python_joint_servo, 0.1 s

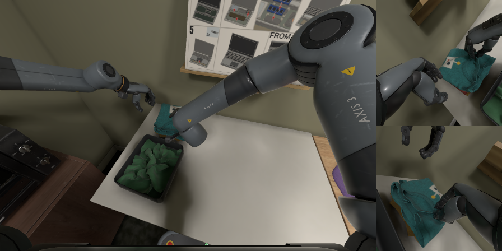R joints 111 29 -119 103 -150 56 -54, 579 29 84, 37 7 -92, 91 17 38, 0, tips 16 36 125, 24 50 125, 6 51 126, -13 47 121. L joints 111 72 -134 93 -28 22 135, 617 193 168, 1 -1 -100, -76 65 -2, 38, tips 17 -19 123, 26 -74 125, 6 -74 125, -15 -74 121. Torso joints 686. Base. Head 0 49. Camera 129 0 588, 66 0 -75, 0 -100 0
right.servo_j([1.931, 0.503, -2.082, 1.804, -2.617, 0.969, -0.943])
right.gripper.move(0.000)
right.move_thumb(0.016, 0.036, 0.125)
right.move_index(0.024, 0.050, 0.125)
right.move_middle(0.006, 0.051, 0.126)
right.move_ring(-0.013, 0.047, 0.121)
left.servo_j([1.932, 1.252, -2.339, 1.625, -0.495, 0.379, 2.359])
left.gripper.move(0.038)
left.move_thumb(0.017, -0.019, 0.123)
left.move_index(0.026, -0.074, 0.125)
left.move_middle(0.006, -0.074, 0.125)
left.move_ring(-0.015, -0.074, 0.121)
torso.move(0.686)
base.move(0.000, 0.000, 0.000)
head.move(0.000, 0.849)

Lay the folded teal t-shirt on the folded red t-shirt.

right.servo_j([1.930, 0.503, -2.083, 1.815, -2.632, 0.975, -0.935])
right.move_thumb(0.022, 0.076, 0.104)
right.move_index(0.022, 0.029, 0.114)
right.move_middle(0.006, 0.036, 0.118)
right.move_ring(-0.013, 0.048, 0.121)
